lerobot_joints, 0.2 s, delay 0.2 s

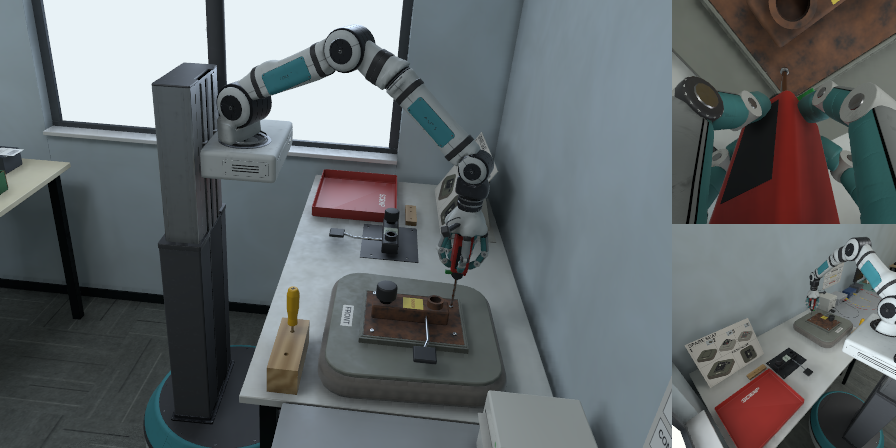R joints 23 53 76 -1 51 -111, 653 -251 221, -1 -2 -100, 2 100 -2, 39, tips 0 -28 146, 26 -7 145, 14 23 145, -14 23 145, -25 -7 146. Torso joints 827. Base. Camera 403 -1528 948, -4 89 -45, 100 8 5
{"j1.pos": 22.6, "j2.pos": 52.8, "j3.pos": 76.0, "j4.pos": -1.3, "j5.pos": 51.1, "j6.pos": -110.9, "grip.pos": 24, "thumb_x.pos": 0.0, "thumb_y.pos": -28.2, "thumb_z.pos": 145.9, "index_x.pos": 25.6, "index_y.pos": -7.2, "index_z.pos": 145.5, "middle_x.pos": 14.1, "middle_y.pos": 22.8, "middle_z.pos": 144.8, "ring_x.pos": -14.4, "ring_y.pos": 22.6, "ring_z.pos": 145.3, "little_x.pos": -25.3, "little_y.pos": -7.2, "little_z.pos": 145.6, "t1.pos": 826.5, "forward.pos": 0.0, "left.pos": 0.0, "turn_left.pos": 0.0}

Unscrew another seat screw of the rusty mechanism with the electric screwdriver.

{"j1.pos": 22.7, "j2.pos": 53.3, "j3.pos": 76.4, "j4.pos": -1.3, "j5.pos": 50.3, "j6.pos": -111.0, "grip.pos": 15, "thumb_x.pos": 0.0, "thumb_y.pos": 3.7, "thumb_z.pos": 126.5, "index_x.pos": -14.3, "index_y.pos": 4.1, "index_z.pos": 115.7, "middle_x.pos": -7.0, "middle_y.pos": -10.8, "middle_z.pos": 117.0, "ring_x.pos": 7.9, "ring_y.pos": -10.9, "ring_z.pos": 116.5, "little_x.pos": 13.8, "little_y.pos": 4.3, "little_z.pos": 116.5, "t1.pos": 825.8, "forward.pos": 0.0, "left.pos": -0.1, "turn_left.pos": 0.0}
